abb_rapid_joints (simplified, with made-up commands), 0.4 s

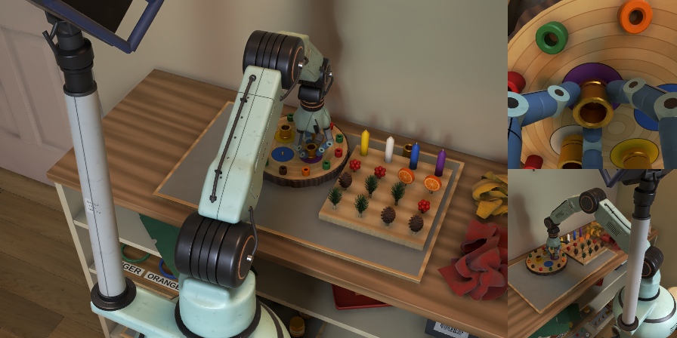R joints -6 46 81 -1 46 -88, 577 67 60, 1 0 -100, -9 100 0, 25, tips 0 -20 146, 18 10 146, -18 10 146. Torso joints 296. Base. Camera -690 -456 1258, 64 35 -68, 45 -89 -4
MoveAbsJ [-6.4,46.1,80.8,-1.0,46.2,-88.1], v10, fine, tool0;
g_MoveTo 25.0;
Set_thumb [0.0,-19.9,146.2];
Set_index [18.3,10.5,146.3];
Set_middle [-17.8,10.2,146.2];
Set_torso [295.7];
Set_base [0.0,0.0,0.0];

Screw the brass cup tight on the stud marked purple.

MoveAbsJ [-6.5,46.1,80.9,-1.2,45.8,-35.9], v10, fine, tool0;
g_MoveTo 9.6;
Set_thumb [0.0,0.2,136.1];
Set_index [-7.7,-3.5,130.3];
Set_middle [6.3,-3.8,131.2];
